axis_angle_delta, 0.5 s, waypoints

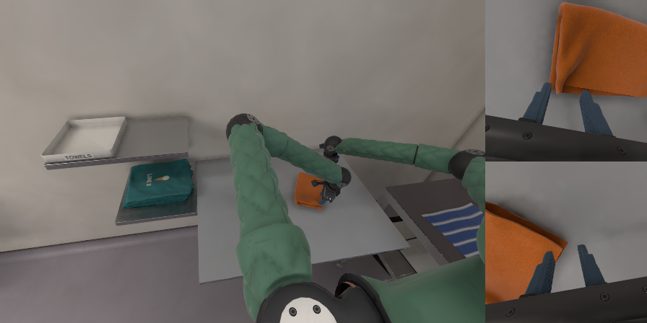R 880 -239 65, 1 -4 -100, 37 -93 4, 34. L 692 -151 78, 23 5 -97, 89 -41 19, 42. Base. Camera 31 334 966, 73 -9 -67, -10 -99 2

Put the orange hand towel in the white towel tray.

right position: -0.1 0.4 0.6; rotation: 0.07 -0.03 -1.00 3.7; gripper: 4.4
left position: 0.2 0.1 0.5; rotation: -0.26 0.05 0.96 6.4; gripper: 4.7
base: 0.0 0.0 0.0
